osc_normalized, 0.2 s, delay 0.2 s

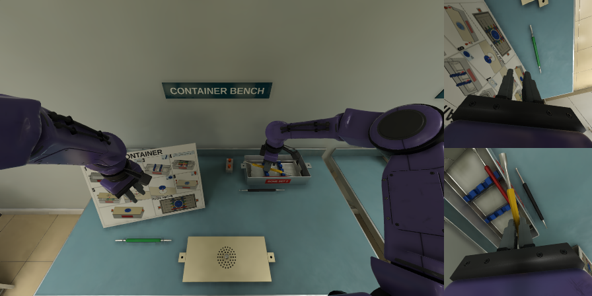R 570 -253 940, 0 0 -100, -90 43 0, 10. L 421 249 1042, 0 0 -100, -82 57 0, 22. Base. Camera 131 -7 1537, 69 -6 -72, -9 -100 0

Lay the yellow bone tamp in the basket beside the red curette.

[0.054, -0.118, -0.048, 0.002, -0.009, 0.165, 0.99, 0.000, 0.000, 0.000, 0.000, 0.000, 0.000, 0.53, 0.000, 0.000, 0.000]
